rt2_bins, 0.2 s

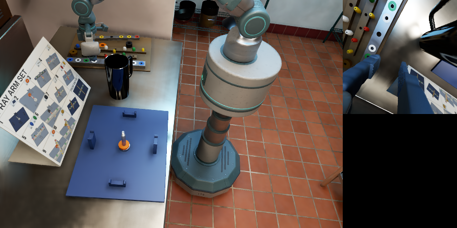R 686 133 1032, -1 2 -100, -42 91 2, 47. Base. Camera 266 1017 1777, 2 -65 -76, -98 -15 10

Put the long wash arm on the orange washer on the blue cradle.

0 135 94 117 127 127 109 121 128 128 128
